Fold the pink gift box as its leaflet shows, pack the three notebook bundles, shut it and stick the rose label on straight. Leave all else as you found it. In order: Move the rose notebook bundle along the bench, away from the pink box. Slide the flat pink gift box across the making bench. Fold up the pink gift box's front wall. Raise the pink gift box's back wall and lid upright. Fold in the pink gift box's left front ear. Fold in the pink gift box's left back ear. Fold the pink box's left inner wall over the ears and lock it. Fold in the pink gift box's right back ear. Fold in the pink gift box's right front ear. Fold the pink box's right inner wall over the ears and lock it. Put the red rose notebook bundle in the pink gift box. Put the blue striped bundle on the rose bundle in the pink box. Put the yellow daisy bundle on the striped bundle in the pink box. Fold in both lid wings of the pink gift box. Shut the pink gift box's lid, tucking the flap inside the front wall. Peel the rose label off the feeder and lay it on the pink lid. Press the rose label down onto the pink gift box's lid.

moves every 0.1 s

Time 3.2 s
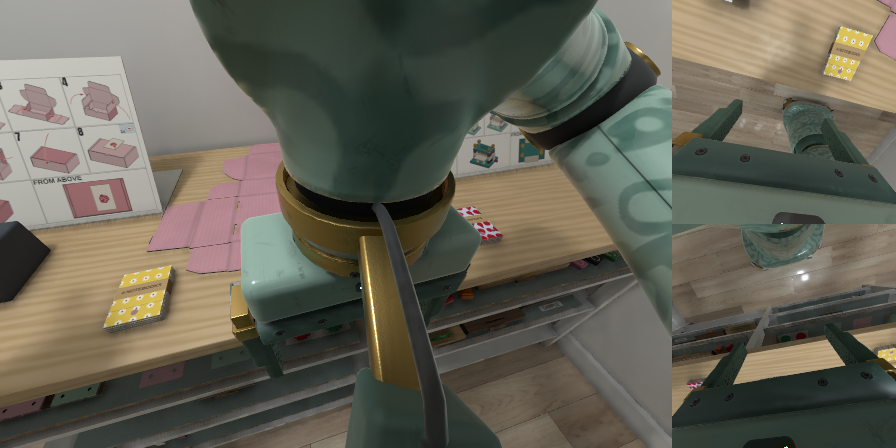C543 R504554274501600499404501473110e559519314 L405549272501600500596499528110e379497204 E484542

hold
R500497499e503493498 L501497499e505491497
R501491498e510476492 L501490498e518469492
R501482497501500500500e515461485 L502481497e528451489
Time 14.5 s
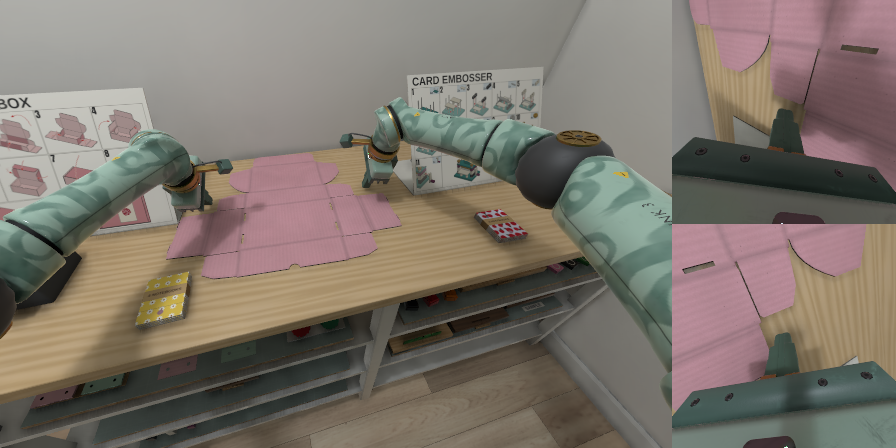C543 R524599399486592536492463592000e570540319 L419598378487584553508554416000e412553278 E484542

R498510503500499499500 L499512503
R500508501 L499509501
R500505499500500500500 L500505499
R500503499 L500503499
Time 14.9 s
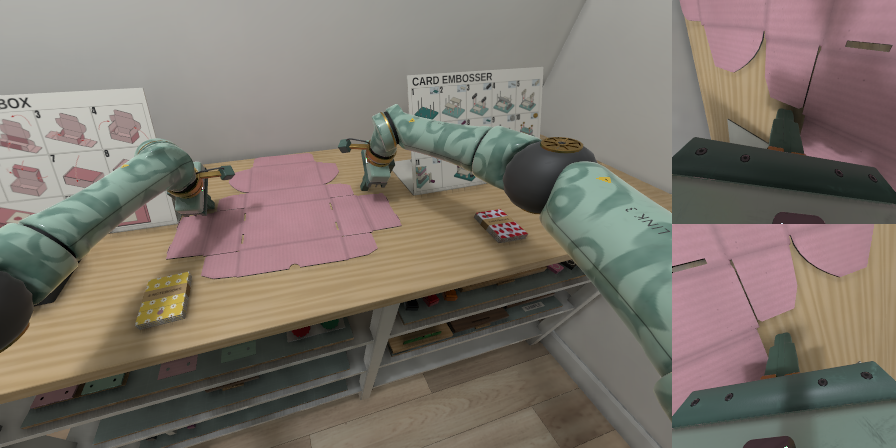C543 R524602400486592536491463592000e568542319 L418602379487584553508554416000e413554279 E484542

L501503499500499500500
hold
L501502499
R504502497 L505502499
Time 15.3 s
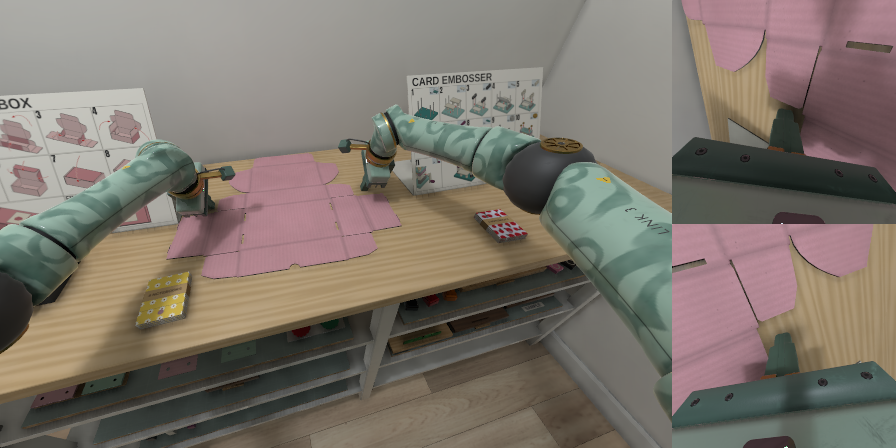C543 R524602400486592536491462592000e568542319 L418602379487583553509555417000e413555279 E484542

R513502491 L515502496
R523502486 L527502494
R529502484 L534501493
R529502484 L535501493
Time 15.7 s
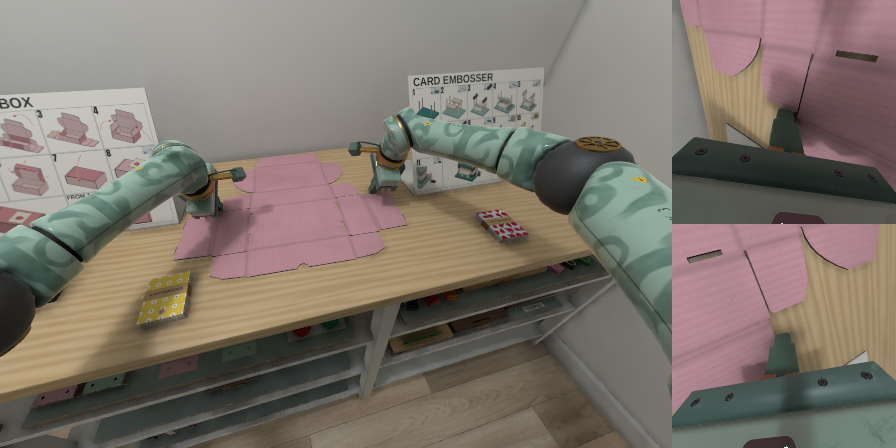C543 R529602397486592536491462592000e579541317 L424602378486583553509555417000e414555279 E484542

R528502484 L533501493
R528502483 L532501493
R528502483 L533501494
R528502483 L532501493
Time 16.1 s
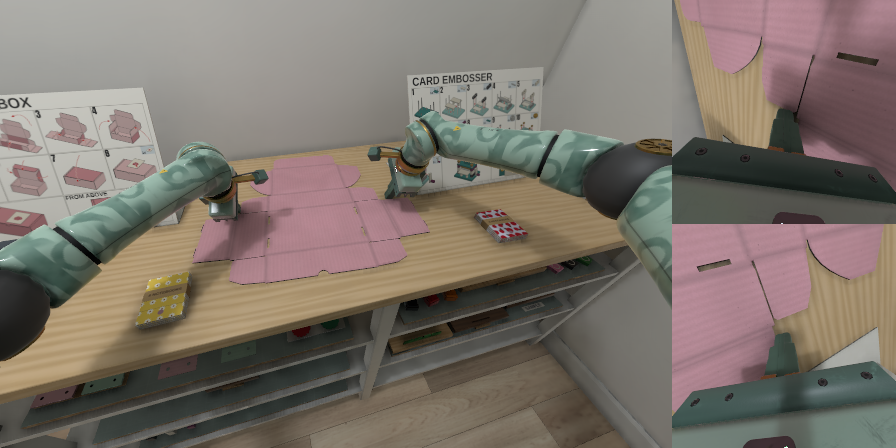C543 R541602389485592536491462592000e592540313 L438602375486584553509554417000e417556280 E484542

R528502483 L532501493
R525502481 L527502489
R518503477500500499500 L520502482
R512503472 L511502474
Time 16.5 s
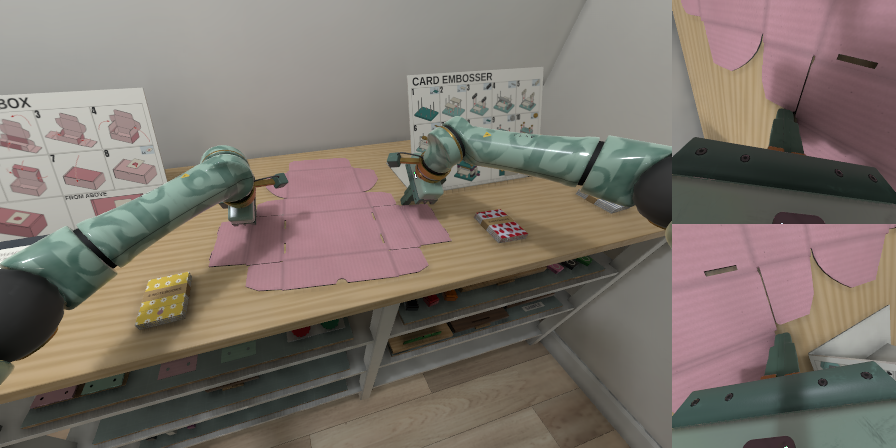C543 R549602382485592537491462592000e602540307 L448602371486583553509555417000e418557280 E484542

R508503468 L507502470
R506502468 L504501469
R505503468 L504502469
R505502470 L503502470499500500500
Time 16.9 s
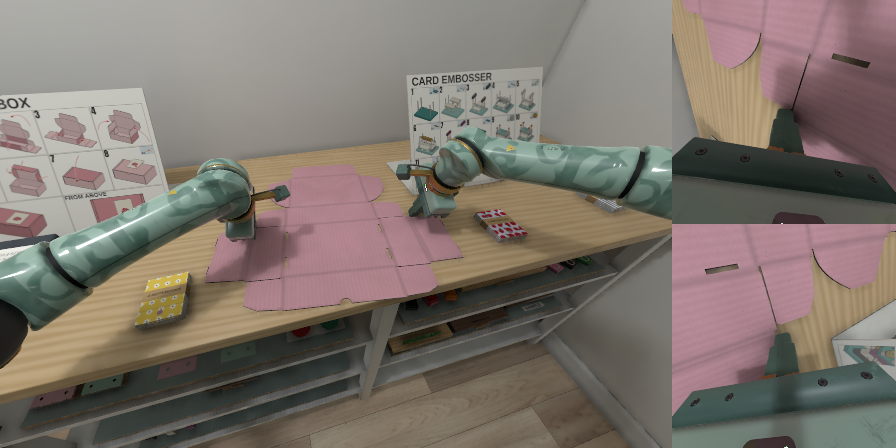C543 R551602370486592537491461592000e611539301 L451602359487583554509555417000e409560276 E484542

R505502474 L503502475
R504502481 L502502482
R502502489 L501502490
hold
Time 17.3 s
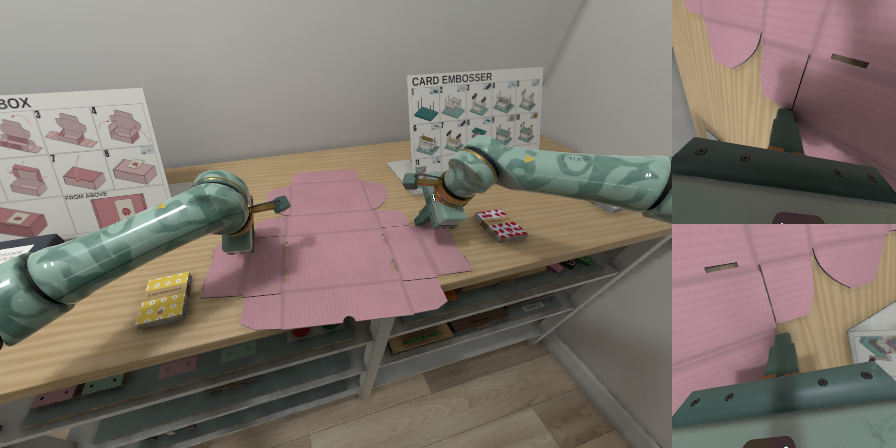C543 R553602363486592537491462592000e615539297 L452601352487583554509555417000e406560273 E484542

hold
R500492499 L498492500
R496483501497500501514 L499483498499501500513
R476483505491498507500 L513482483498502497500
